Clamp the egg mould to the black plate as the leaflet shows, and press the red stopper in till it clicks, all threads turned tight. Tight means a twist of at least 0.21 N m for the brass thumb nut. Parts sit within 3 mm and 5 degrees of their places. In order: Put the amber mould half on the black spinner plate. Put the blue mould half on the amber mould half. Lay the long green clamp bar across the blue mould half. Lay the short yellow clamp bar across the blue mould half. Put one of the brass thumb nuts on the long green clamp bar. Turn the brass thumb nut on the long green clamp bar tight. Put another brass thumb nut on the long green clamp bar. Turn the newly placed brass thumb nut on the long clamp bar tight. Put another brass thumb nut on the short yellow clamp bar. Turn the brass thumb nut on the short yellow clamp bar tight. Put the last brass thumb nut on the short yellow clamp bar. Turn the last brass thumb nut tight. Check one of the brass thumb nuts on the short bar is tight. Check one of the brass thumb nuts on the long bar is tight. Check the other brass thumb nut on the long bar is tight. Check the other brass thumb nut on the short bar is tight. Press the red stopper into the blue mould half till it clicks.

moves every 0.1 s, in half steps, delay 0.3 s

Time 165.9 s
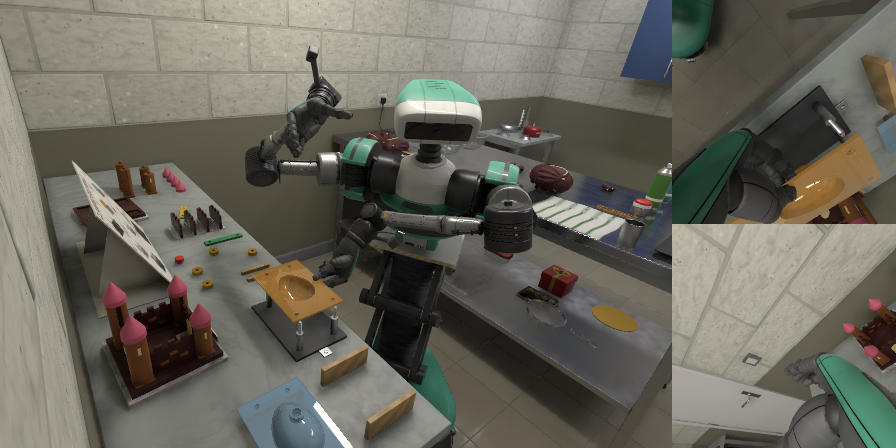C526 R495540436546504411416533458096t515488623i521606624m504606625r487607622l472604602e451593525 L500639448419511442490401495000t515460623i524448625m506448625r490457556l478458551e597585430

hold
L499502502
L499506504498500503500
L500508503
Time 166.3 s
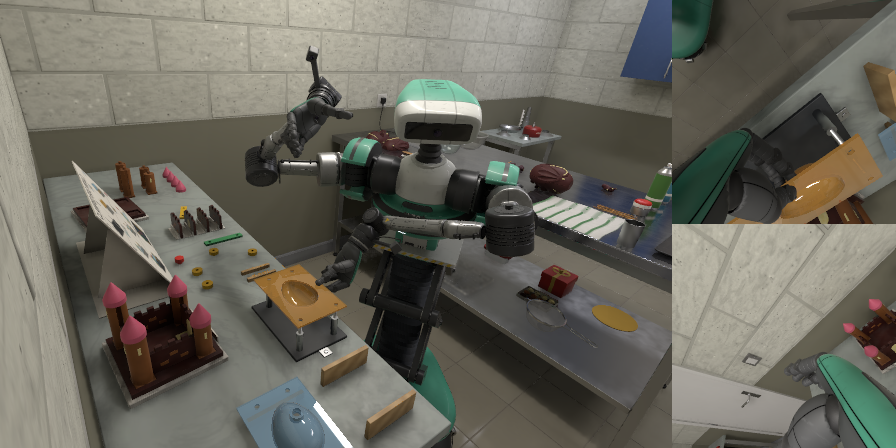C526 R495540436546504411416533458096t515488623i521606624m504606625r487607622l472604602e452593525 L501641447420511441491401495000t515460623i524448625m506448625r490457556l478458551e598586430

L500512500
L500512500
L500510500
hold
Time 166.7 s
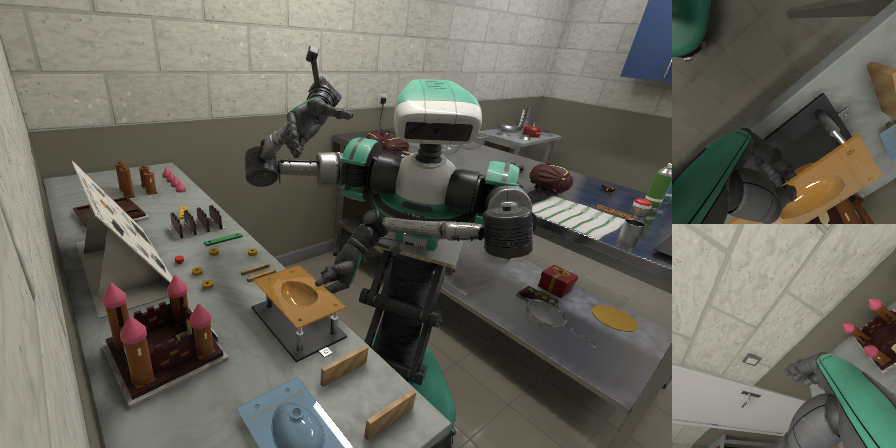C526 R495540436546504411416533458096t515488623i521606624m504606625r487607622l472604602e451593525 L501642448420509441492400496000t515460623i524448625m506448625r490457556l478458551e597587430

hold
hold
hold
L502510501
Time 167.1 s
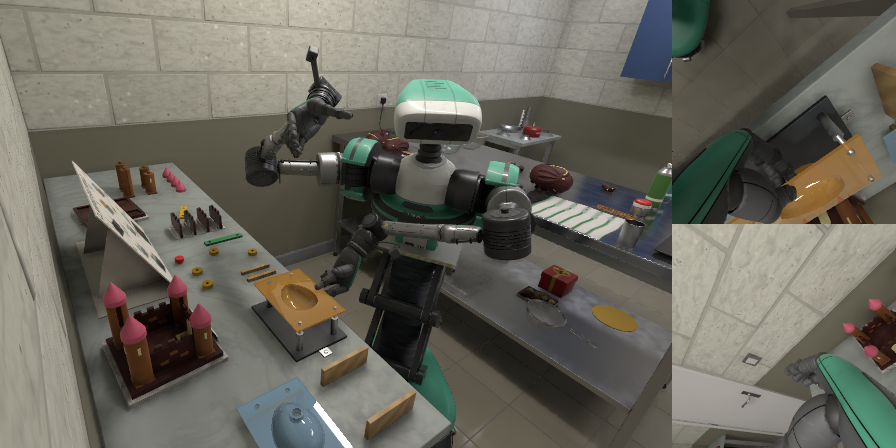C526 R495540436546504411416533458096t515488623i521606624m504606625r487607622l472604602e451593525 L501645448420509441492400496000t515460623i524448625m506448625r490457556l478458551e597589430

L502522501
L502526501
L503522500502500501500
L500512500
hold
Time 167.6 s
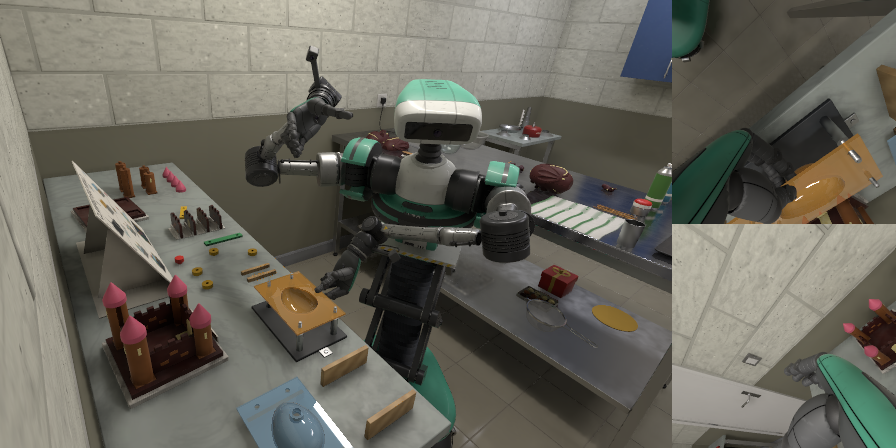C526 R495540436546504411416533458096t515488623i521606624m504606625r487607622l472604602e452593525 L501648448420509441492400496000t515460623i524448625m506448625r490457556l478458551e596590430

hold
L502500501
Lt504463479i495519490m498519488
Lt501486495i498507497m499507497
Lt500501500i500499500m500499500
Li500499500
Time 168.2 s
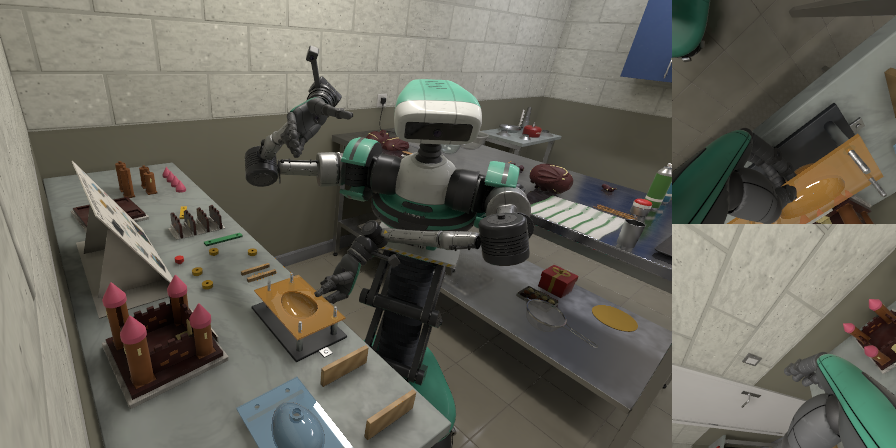C526 R495540436546504411416533458096t515488623i521606624m504606625r487607622l472604602e452593525 L501650448420509441492400495000t515461623i524449625m506448625r490457556l478458551e596592430

Lt500501499i500498500m500498500
Lt500501500i500498500m500498500
Lt500504500i500493500m500493500r500501501l500501501
Lt500507500i500492500m500492500r500501502
Lt500504500r500502506l500501504
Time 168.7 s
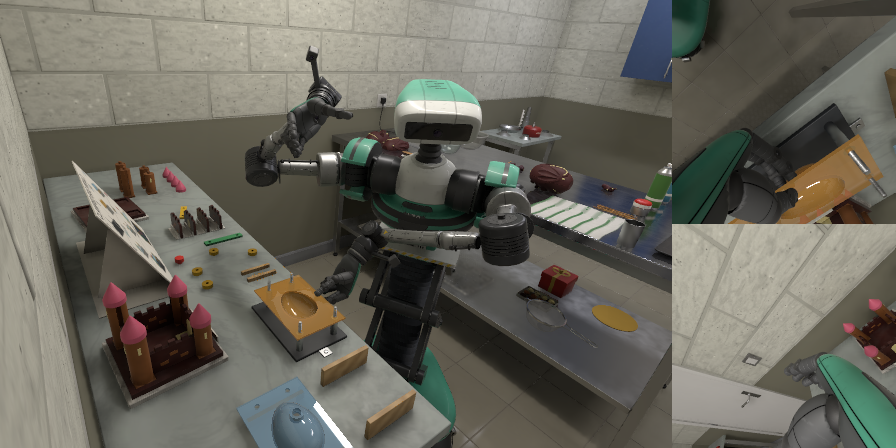C526 R495540436546504411416533458096t515488623i521606624m504606625r487607622l472604602e451593525 L501650448420509441492400495003t515464624i523446625m506447625r490457556l478458551e596592430

Lr500501504l501502506
L502500501
L511498508r500502503l500500503
L522498517r500502503l500500502
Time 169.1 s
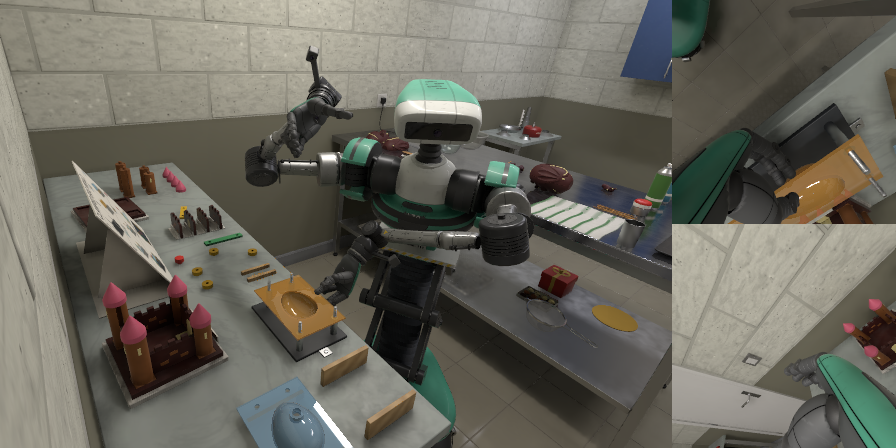C526 R495540436546504411416533458096t515488623i521606624m504606625r487607622l472604602e452593525 L501650448420509441492400495016t515469624i523439625m506439625r490459558l478459552e596592430

L530498523r500501503
L534498525
L524498518r500499501l501500501
Lr500499501
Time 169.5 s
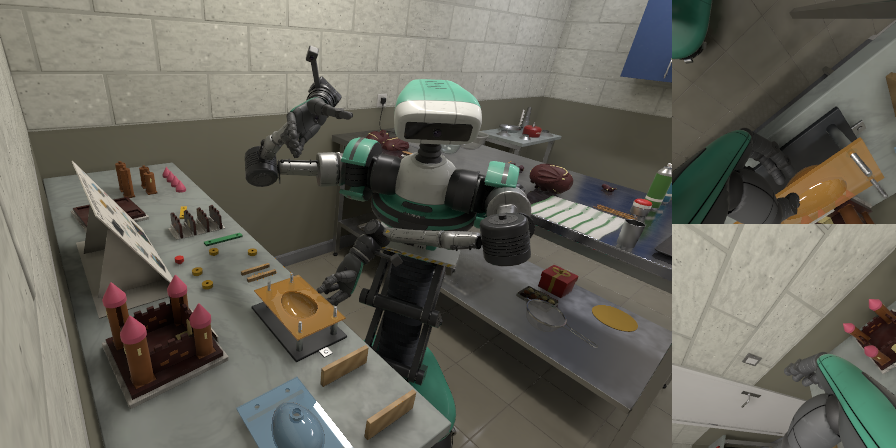C526 R495540436546504411416533458096t515488623i521606624m504606625r487607622l472604602e451593525 L504650449420509441492400495016t515469624i523438625m506438625r490461563l478460558e597592430

Lr500499501
hold
L501494498500498500500r500500501
L512474491502488497500
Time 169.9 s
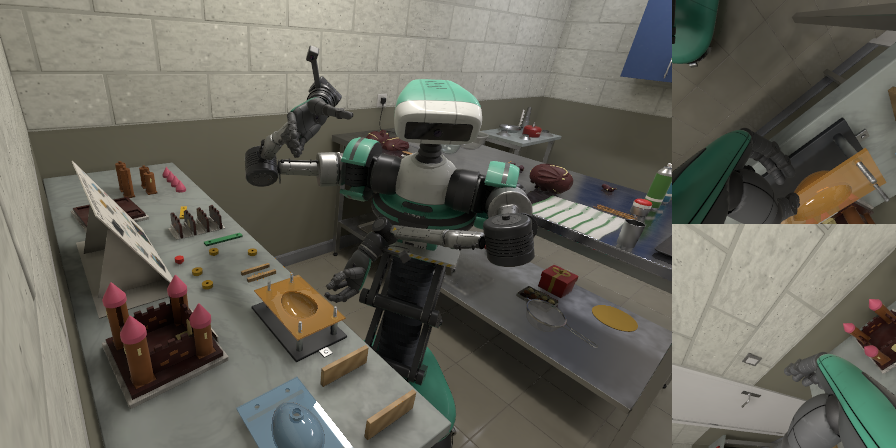C526 R495540436546504411416533458096t515488623i521606624m504606625r487607622l472604602e451593525 L509650453420509441492400495016t515469624i523438625m506438625r490460565l479460559e598592429

L523454480506476492500
L535452466510462490500
L545460454514452488500e511476498
L550468447517448488500
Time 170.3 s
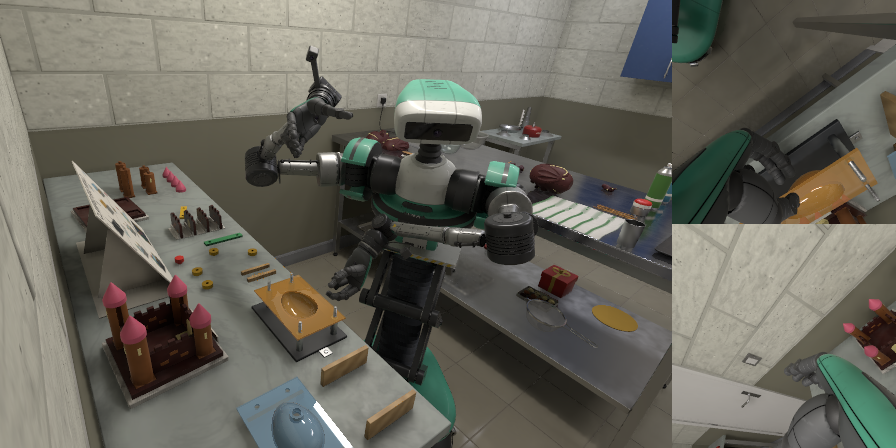C526 R495540436546504411416533458096t515488623i521606624m504606625r487607622l472604602e451593525 L510646451424511436491401493016t515469624i523438625m506438625r490460566l479460559e599590429

L550474443517446490500
L553480442519444492500
L554482441520444493500
L553484440521446496500
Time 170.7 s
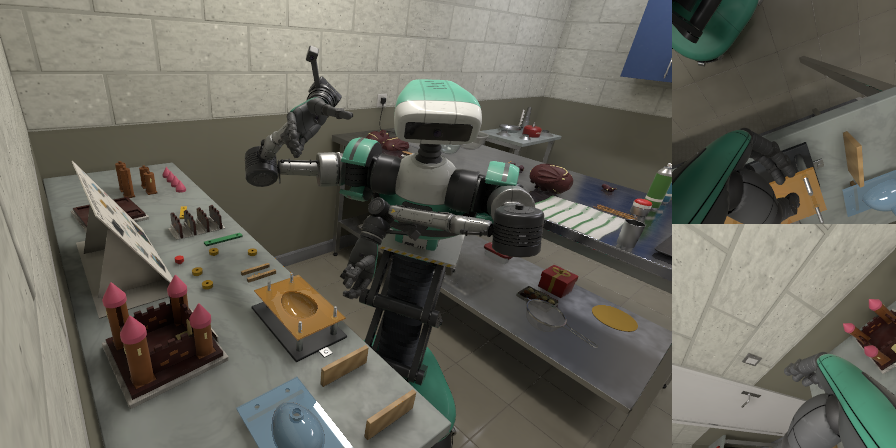C526 R495540436546504411416533458096t515488623i521606624m504606625r487607622l472604602e452593525 L521639440451525416487403479016t515469624i523438625m506438625r490460566l479460559e601586429

L554486438520446497500
L555486436520446500500
L556488435520446503500
L556490435520446503500
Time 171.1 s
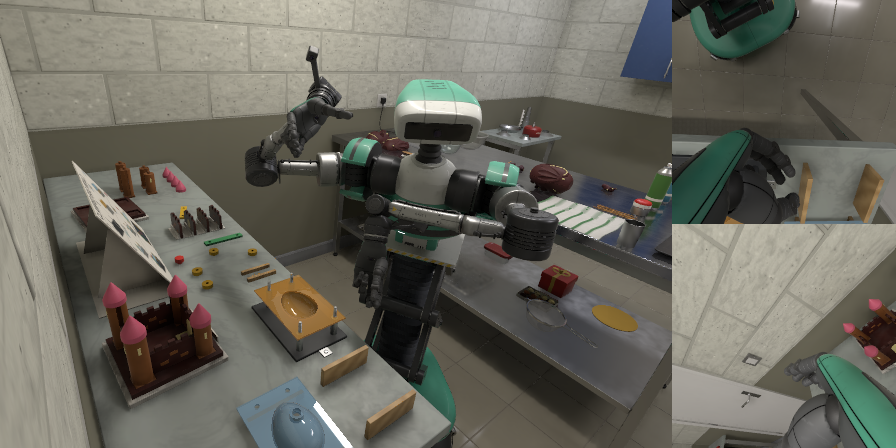C526 R495540436546504411416533458096t515488623i521606624m504606625r487607622l472604602e451593525 L534635427489540409495408461016t515469624i523438625m506438625r490460566l479460559e607586427

L557488433519446504500e538502496
L559488431517448508500e540498497
L559488431517448510500e541502498
L559490431517446510500e540506500
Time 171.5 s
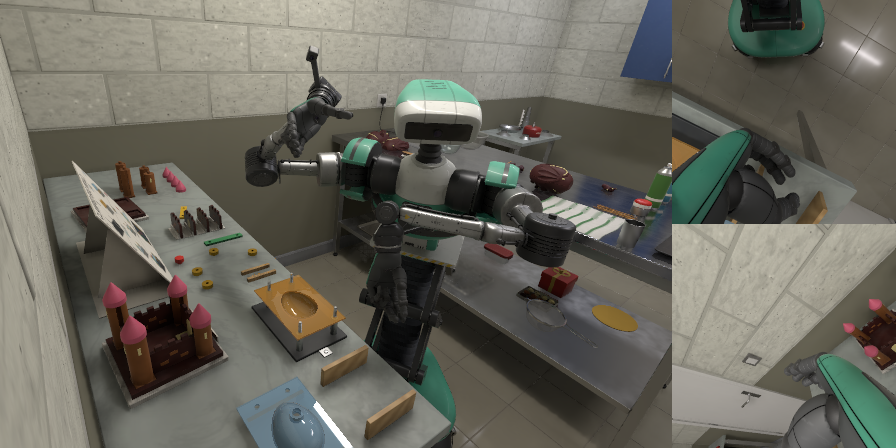C526 R495540436546504411416533458096t515488623i521606624m504606625r487607622l472604602e451593525 L547634413525554419515416449016t515469624i523438625m506438625r490460566l479460559e615588426

L561492431516446512500e537506500
L561492431514448515500e539506502
L563492429512448517500e536504502
L564492431510448517500
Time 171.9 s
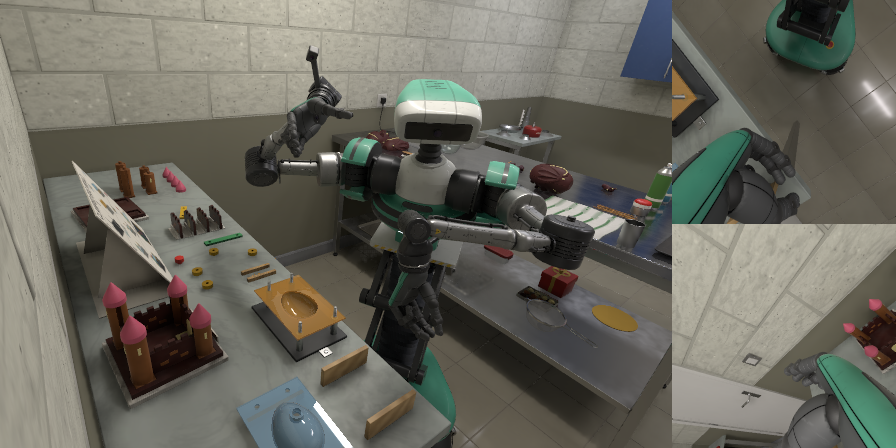C526 R495540436546504411416533458096t515488623i521606624m504606625r487607622l472604602e452593525 L560632399549566442542425449016t515469624i523438625m506438625r490460566l479460559e624589425

L566492432510448517500
L566492432507448518500
L566494432506448519500
L566494432503448520500
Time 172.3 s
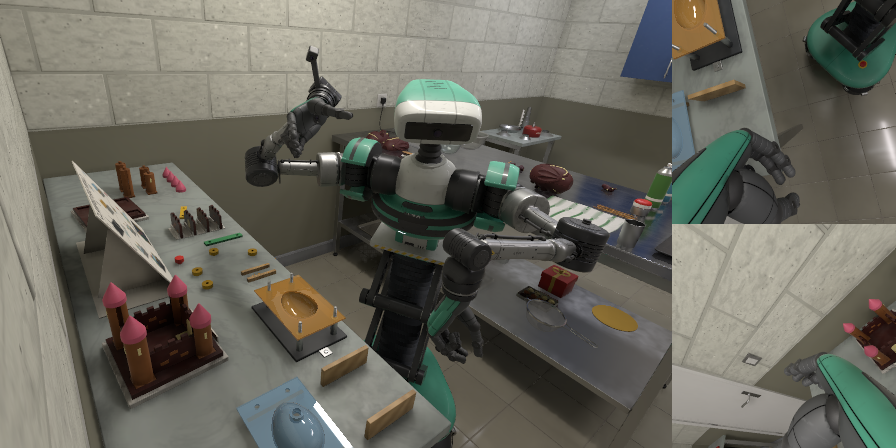C526 R495540436546504411416533458096t515488623i521606624m504606625r487607622l472604602e451593525 L574631385557577471568436465016t515469624i523438625m506438625r490460566l479460559e632590426

L566492432500448520500
L567492433497446520500e524496505
L566494435497448520500e521492506
L568494436496448519500
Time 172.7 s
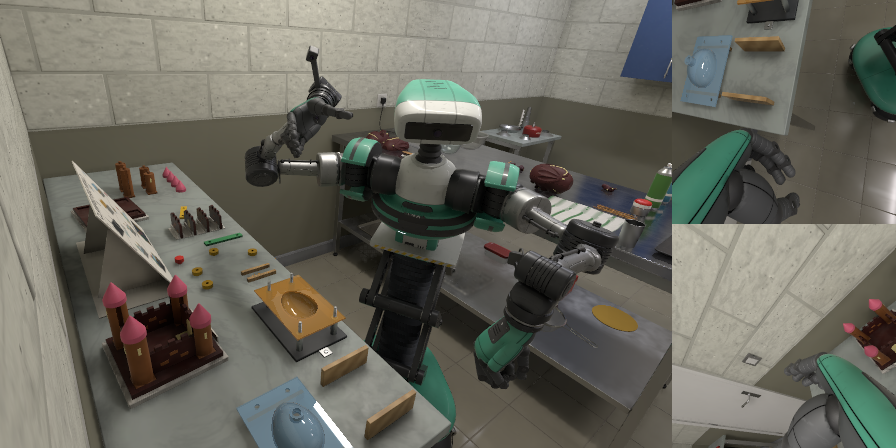C526 R495540436546504411416533458096t515488623i521606624m504606625r487607622l472604602e451593525 L588629370552585497585448494016t515469624i523438625m506438625r490460566l479460559e638591426

L567494437493448520500
L567494437490448517500
L567496440488448516500
L564494441485448516500
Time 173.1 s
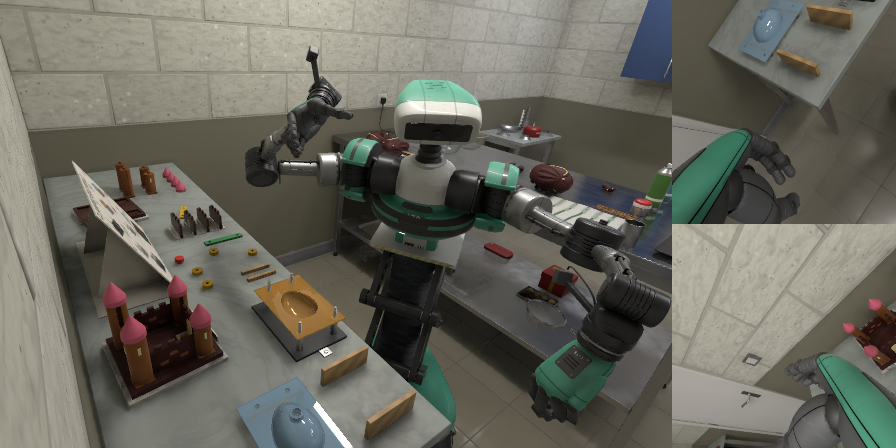C526 R495540436546504411416533458096t515488623i521606624m504606625r487607622l472604602e451593525 L602628357536592513587462530016t515469624i523438625m506438625r490460566l479460559e642590427

L564494441485446516500
L564496441485446514500
L563496442483448510500
L558496446481450508500
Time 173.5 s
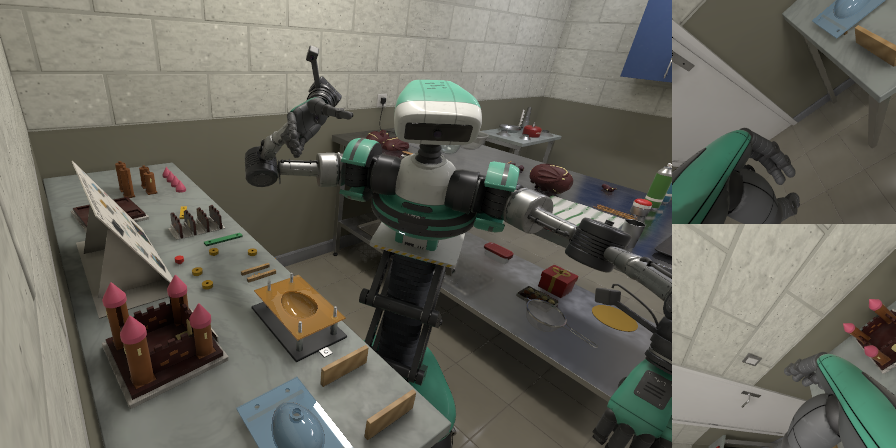C526 R495540436546504411416533458096t515488623i521606624m504606625r487607622l472604602e452593525 L615627343517597515572477565016t515469624i523438625m506438625r490460566l479460559e646591428

L554496451481452508500
L546496459484458505500
L534496468486466502500
L517498480492482501500
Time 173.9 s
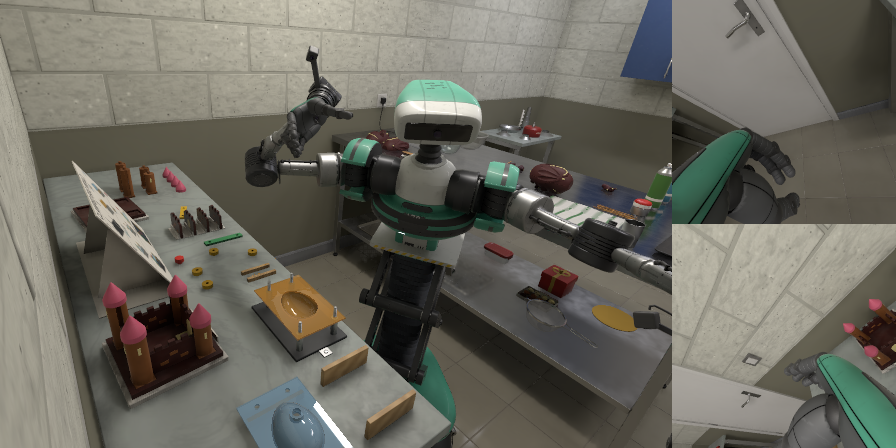C526 R495540436546504411416533458096t515488623i521606624m504606625r487607622l472604602e452593525 L628627330503600508543492590016t515469624i523438625m506438625r490460566l479460559e648591429

L505498494496494499500
hold
hold
hold
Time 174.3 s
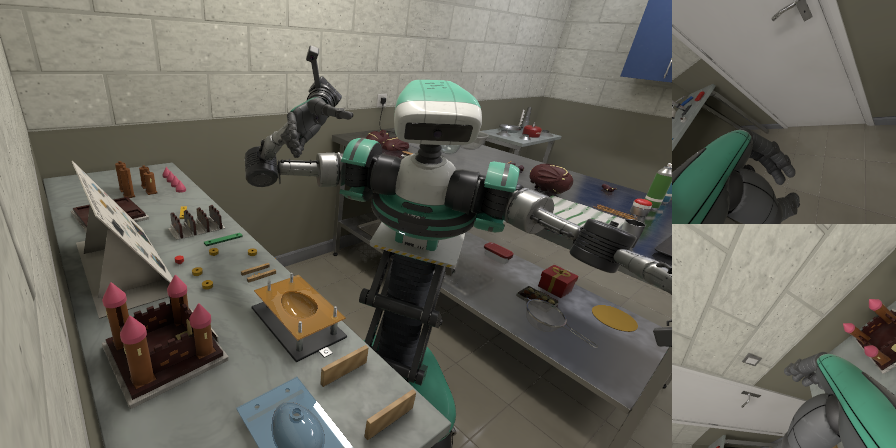C526 R495540436546504411416533458096t515488623i521606624m504606625r487607622l472604602e452593525 L634626324500600500524500597016t515469624i523438625m506438625r490460566l479460559e649592429

hold
B499498497
B498492487
B495484473
L492494504 B492476458
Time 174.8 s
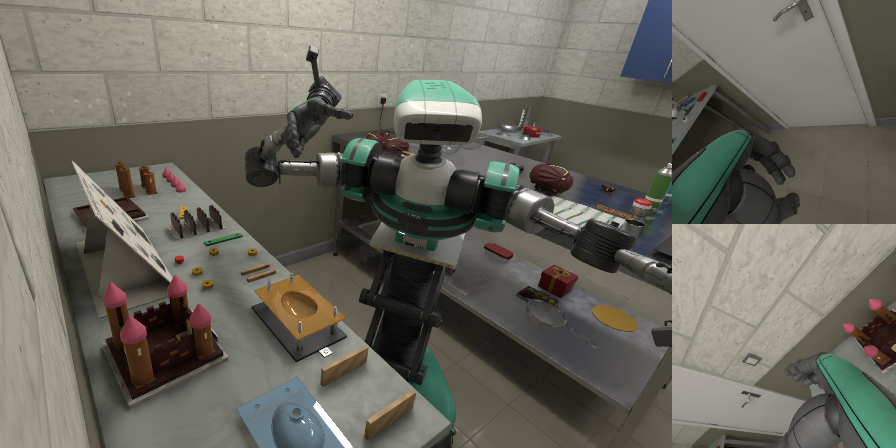C526 R495540436545504411415533458096t515488623i521606624m504606625r487607622l472604602e452593525 L634626324501600499523500597016t515469624i523438625m506438625r490460566l479460559e650592430

B490470447
B488465438
L498496503500500500500 B487461431
B486459427
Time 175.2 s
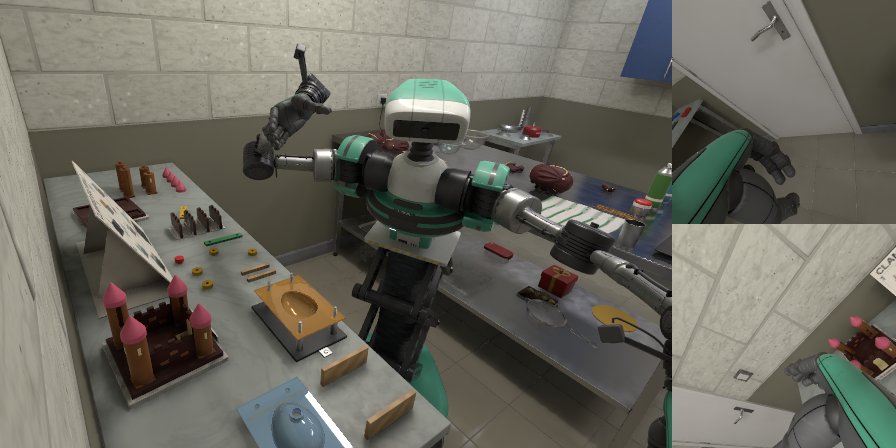C526 R480540449537504407412533467096t515488623i521606624m504606625r487607622l472604602e446593539 L608627325500600500533500595016t515469624i523438625m506438625r490460566l479460559e637592429

B485459427
L502498501 B486461430
B487464436
B489469445
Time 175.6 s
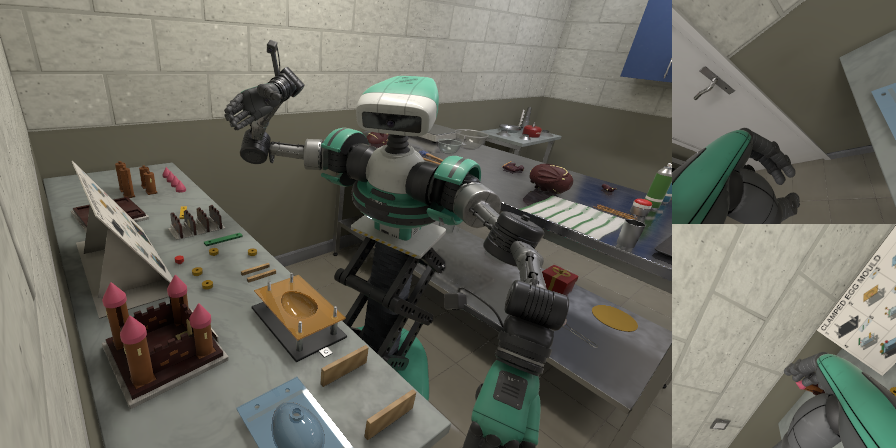C526 R451540485517504401407533486096t515488623i521606624m504606625r487607622l472604602e438593578 L550626337500600500552500586016t515469624i523438625m506438625r490460566l479460559e602592432

L505502496 B492475456
B495483469
B497491483
hold
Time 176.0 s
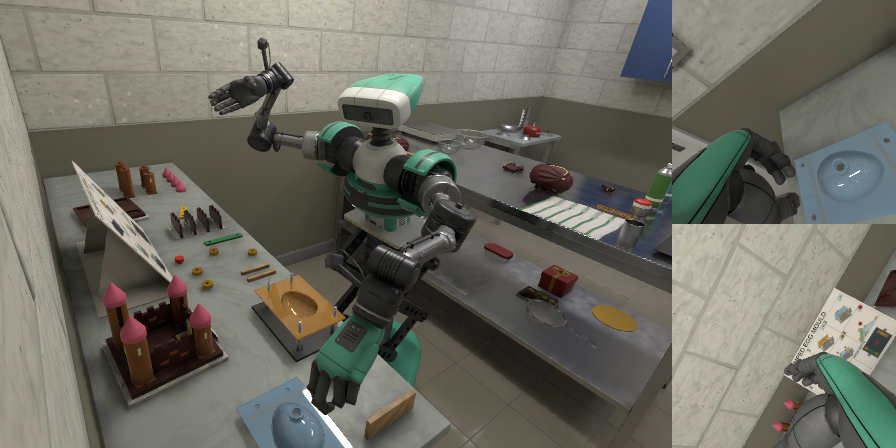C526 R433540522498503400406533503096t515488623i521606624m504606625r487607622l472604602e437593616 L503626357500600499567500575016t515469624i523438625m506438625r490460566l479460559e570592441

hold
hold
hold
hold
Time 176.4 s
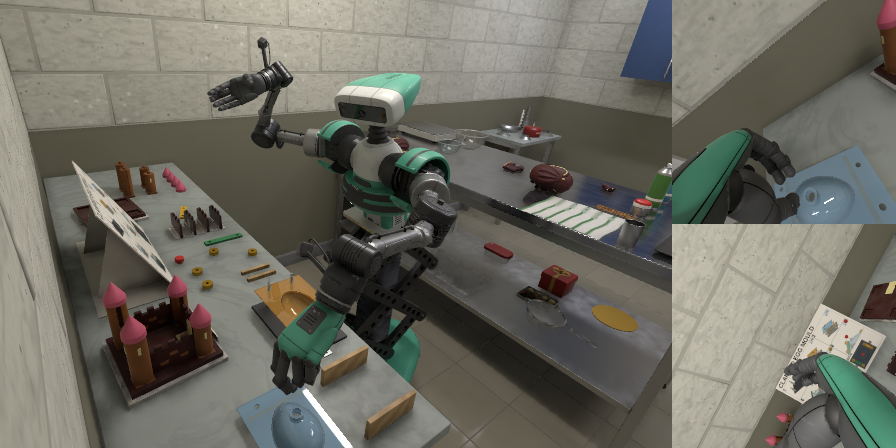C526 R431540530494504400406533507096t515488623i521606624m504606625r487607622l472604602e439593628 L493626363500600499570500572016t515469624i523438625m506438625r490460566l479460559e560592445

hold
hold
hold
hold
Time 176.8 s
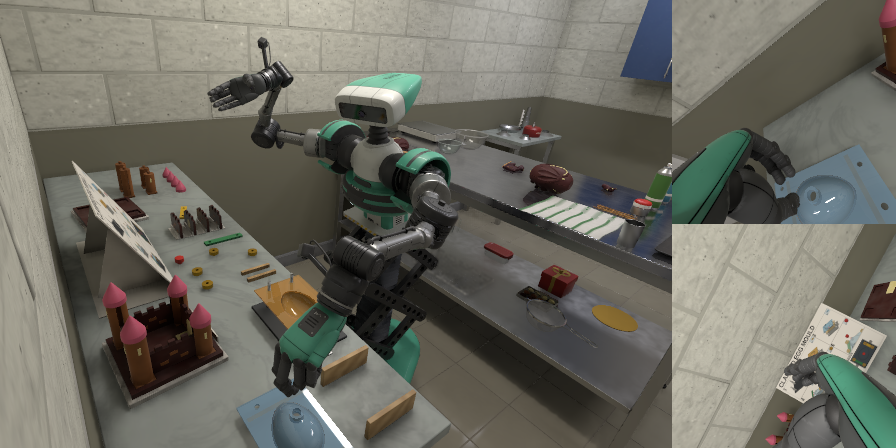C526 R431540530494504400406533507096t515488623i521606624m504606625r487607622l472604602e439593628 L493626362500600500570500572016t515469624i523438625m506438625r490460566l479460559e561592445

hold
L509512492t500506500i500493500m500493500
L516528485500498500500t500512500i500488500m500488500
L514538488t500513500i500487500m500487500
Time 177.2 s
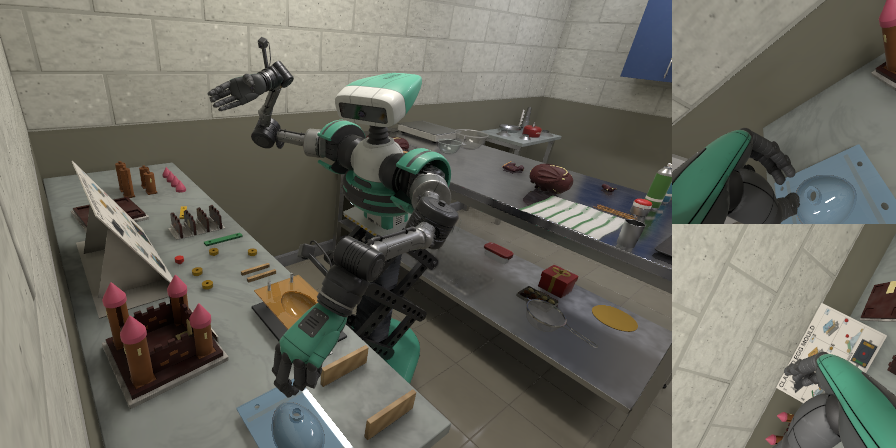C526 R431540529494504400406533507096t515488623i521606624m504606625r487607622l472604602e439593628 L494626362500600500570500572016t515469624i523438625m506438625r490460566l479460559e561592445

L506536495
L503522500
L500506500
hold
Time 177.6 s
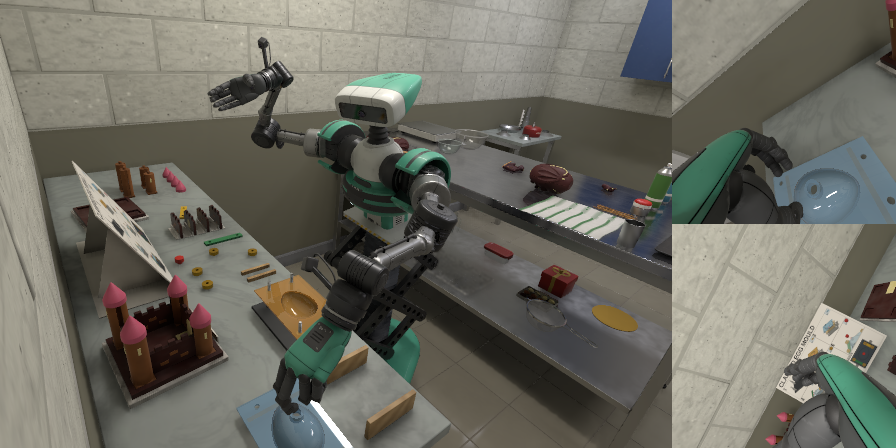C526 R431540530494504400406533507096t515488623i521606624m504606625r487607622l472604602e439593628 L496632360500600500569500572040t515481624i524426625m506426625r490460566l479460559e560594445

hold
L491510506
L483524510501498498500
L486534509
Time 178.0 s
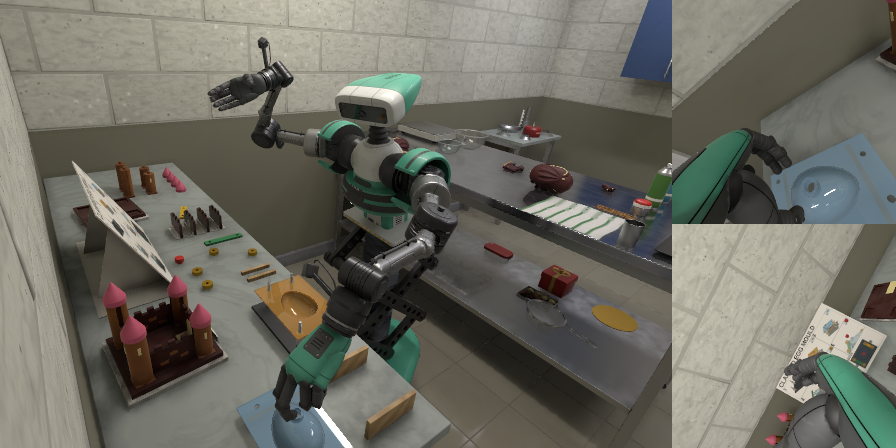C526 R431540530494504400406533507096t515488623i521606624m504606625r487607622l472604602e439593628 L496634360500600500569500572045t515483624i524424625m506424625r490460566l479460559e561595445

L492536504
L499534502
L499526502
L502514501
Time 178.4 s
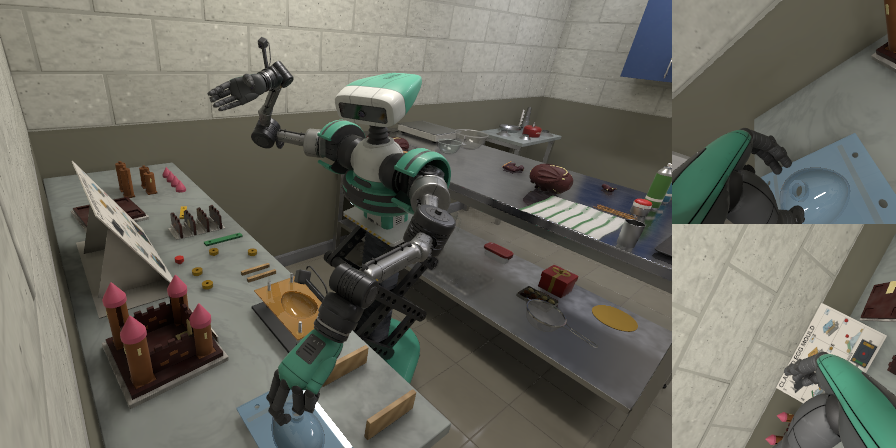C526 R431540530494504400406533507096t515488623i521606624m504606625r487607622l472604602e439593628 L493640362501600500568499573045t515483624i524424625m506424625r490460566l479460559e560597445

hold
hold
hold
Lt500494500i500505500m500506500
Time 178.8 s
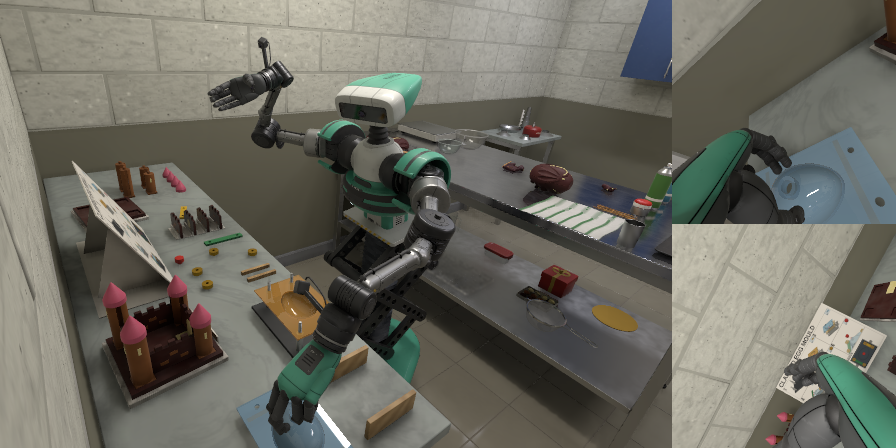C526 R431540530494504400406533507096t515488623i521606624m504606625r487607622l472604602e439593628 L493645362501600500568499573045t515483624i524424625m506424625r490460566l479460559e561600445

Lt500489500i500511500m500511500
Lt500489500i500511500m500512500
Lt500490500i500512500m500512500
Lt500491500i500505500m500505500
L500500500t500495501i500505500m500500499
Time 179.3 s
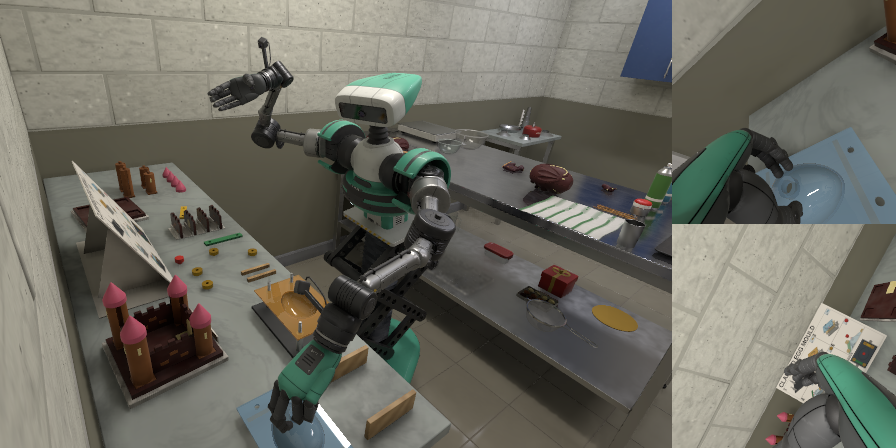C526 R431540530494504400406533507096t515488623i521606624m504606625r487607622l472604602e439593628 L493645362501600500568499573030t515476624i524431625m506431625r490460566l479460559e561600445

Lt500500499i500501500m500503499
Lt501496498i499503499m500506498r500499498l500500499
Lt501494497i499504498m500507498r500500497l500500497
Li500503499m500505498r500500497
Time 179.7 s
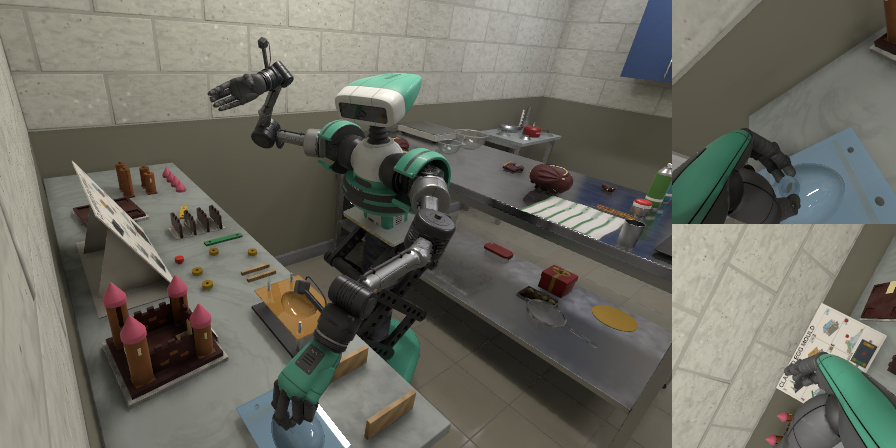C526 R431540530494504400406533507096t515488623i521606624m504606625r487607622l472604602e439593628 L493645362501600500568499573019t515470625i524438626m506436626r490460566l479460559e561600445

Lt500492498m500505498r500500497
Lr500500497l501499498
Lr500500497l501499498
hold
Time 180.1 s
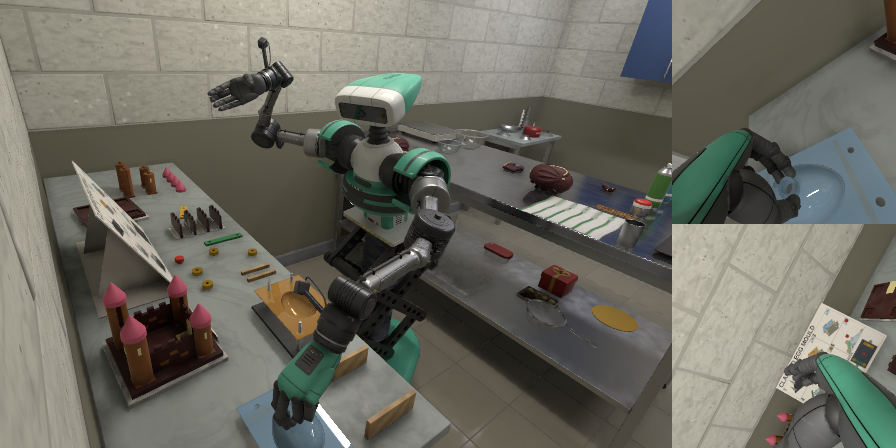C526 R431540530494504400406533507096t515488623i521606624m504606625r487607622l472604602e439593628 L493645362501600500568499573018t515471624i524440625m506438625r490460563l479460557e561600445

Lr500500497l500500498
L500490500
L500476500
L499458504r499499499l500499498
L500444510
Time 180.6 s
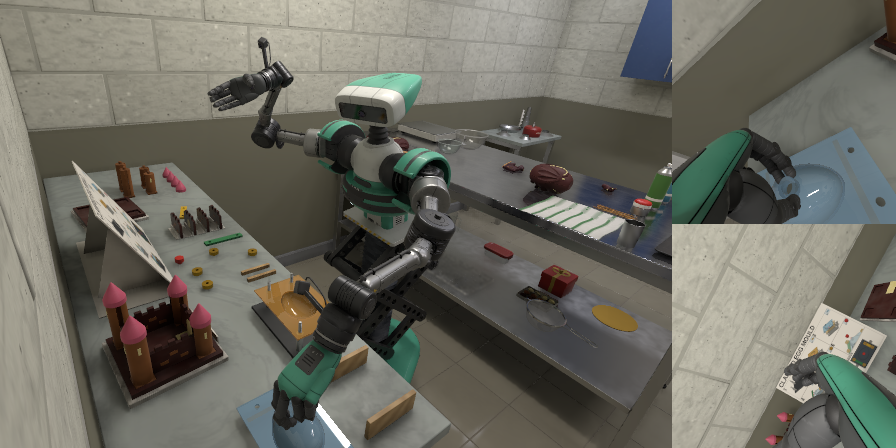C526 R431540530494504400406533507096t515488623i521606624m504606625r487607622l472604602e439593628 L493645362501600500568499573017t515471624i524440625m507438625r490460560l479459554e561600445

L499434524
L495434546t500490498i499504499m499506498r500499499
L497442565t500489497e561482495
L495452576m500507498r500499499
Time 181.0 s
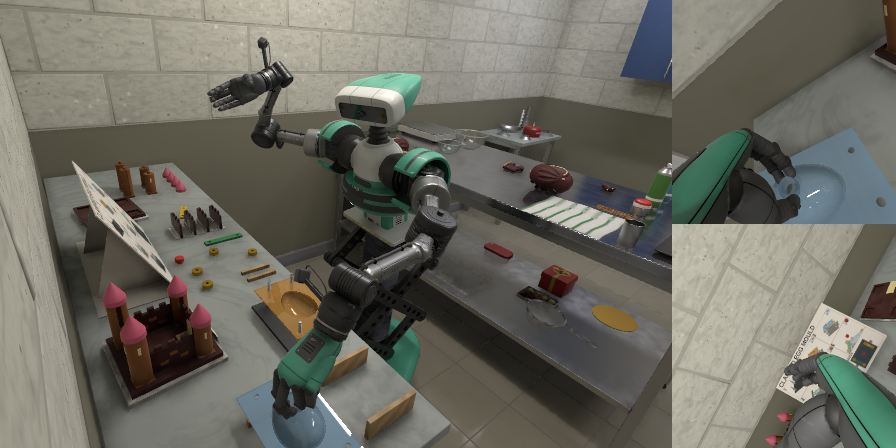C526 R431540529494504400406533507096t515488623i521606624m504606625r487607622l472604602e439593628 L493637362501600500568499573017t515471624i524440625m507438625r490459558l478459552e562597445

L494462585r500499499
L491470588
L491474588502500501500r500499499l500500499
L493478590
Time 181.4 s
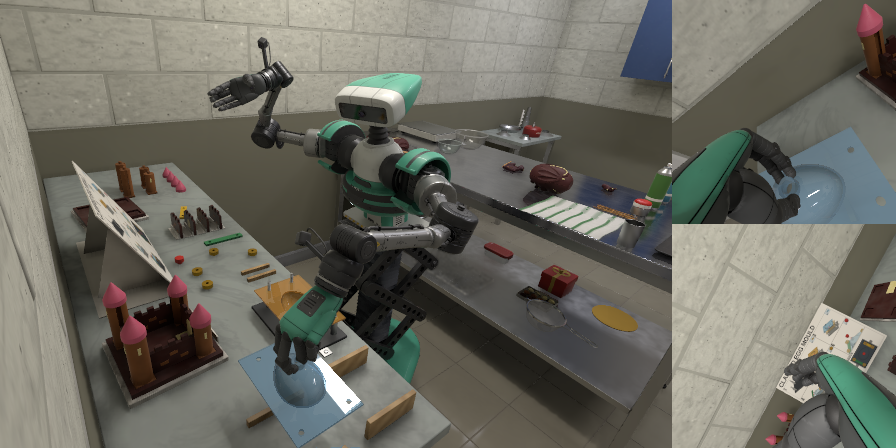C526 R431540530494504400406533507096t515488623i521606624m504606625r487607622l472604602e439593628 L492625375501600500568500573017t515470624i524440625m506438626r490458557l478459552e574594444

L493480590
L492482591
L492486591
L492488591500500500500e515490504
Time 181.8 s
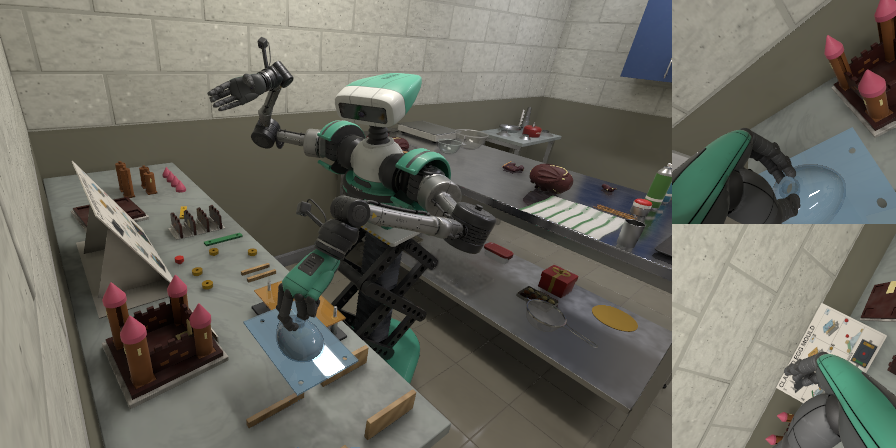C526 R431540530494504400406533507096t515488623i521606624m504606625r487607622l472604602e439593628 L491620394500600500568500573017t515470624i524440625m507438626r490457556l478458551e583593445

L492490591
L492494591
L491502588
L491510578
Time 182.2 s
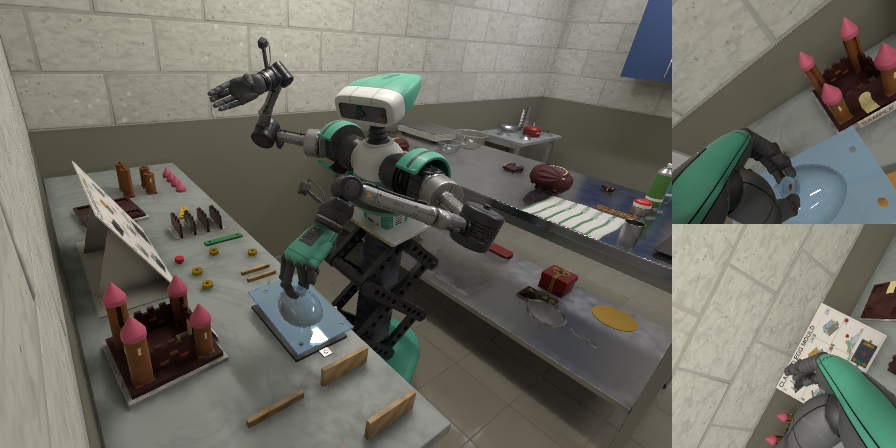C526 R431540529494504400406533507096t515488623i521606624m504606625r487607622l472604602e439593628 L490617414500600499568500573017t515470624i524440625m507438626r490457556l478459551e587592445

L495520561
L496528539
L499526522
L500512507
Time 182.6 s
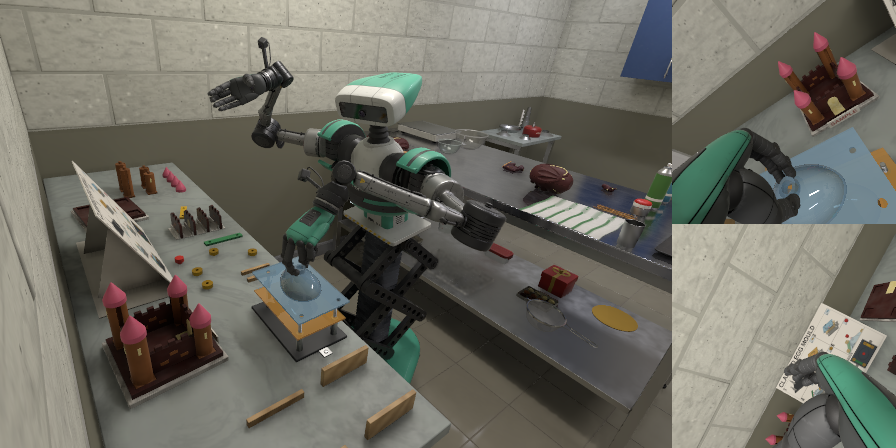C526 R431540530494504400406533507096t515488623i521606624m504606625r487607622l472604602e439593628 L488618433500600499568501573017t515470624i524440625m507438626r490457556l478459551e587592445

hold
hold
hold
L500508503497500500500
